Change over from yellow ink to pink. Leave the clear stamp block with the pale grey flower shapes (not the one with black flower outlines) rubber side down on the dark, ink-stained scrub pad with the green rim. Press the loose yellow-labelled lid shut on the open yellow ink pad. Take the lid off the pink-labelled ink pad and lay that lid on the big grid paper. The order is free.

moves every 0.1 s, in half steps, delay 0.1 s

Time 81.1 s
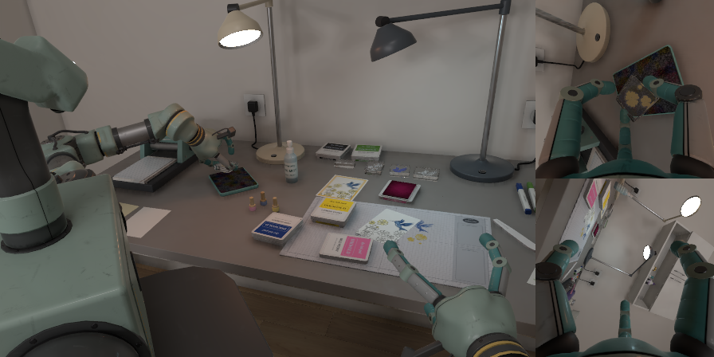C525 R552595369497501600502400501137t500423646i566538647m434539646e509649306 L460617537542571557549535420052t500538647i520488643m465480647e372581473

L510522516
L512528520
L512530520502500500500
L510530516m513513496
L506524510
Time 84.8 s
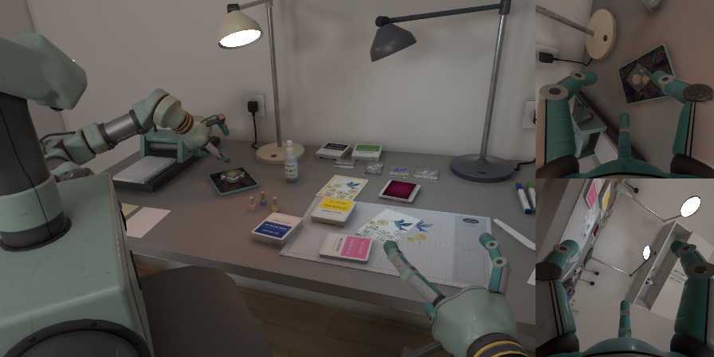C525 R552595369497501600502400501137t500423646i566538647m434539646e509648306 L451601526542570557549536420087t500551647i544474646m456474646e365583468

L447450430
L458460440
L472474460
hold
hold
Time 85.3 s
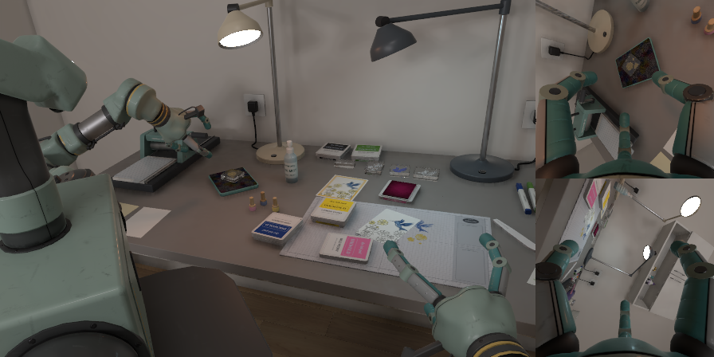C525 R552595369497501600502400501137t500423646i566538647m434539646e509648306 L444594516542570557549536420087t500551647i544474646m456474646e359584464

hold
hold
hold
hold
hold
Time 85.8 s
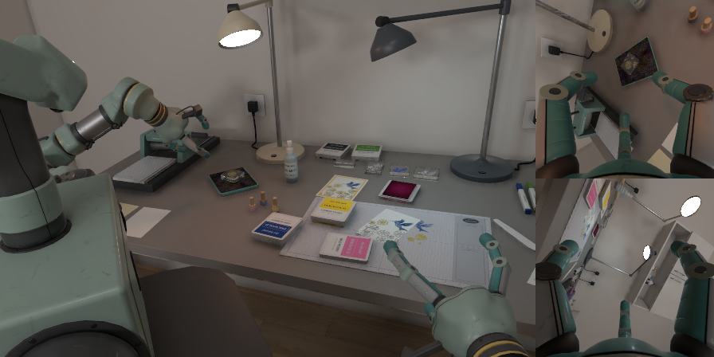C525 R552595369497501600502400501137t500423646i566538647m434539646e509648306 L444594516542570557549536420087t500551647i544474646m456474646e359584464

hold
hold
hold
hold
hold
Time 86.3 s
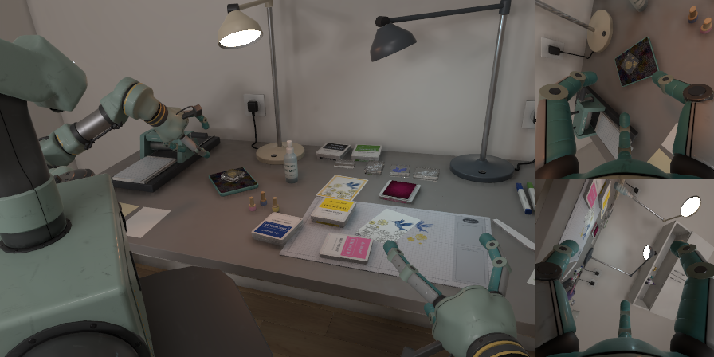C525 R552595369497501600502400501137t500423646i566538647m434539646e509648306 L444594516542570557549536420087t500551647i544474646m456474646e359584464

done
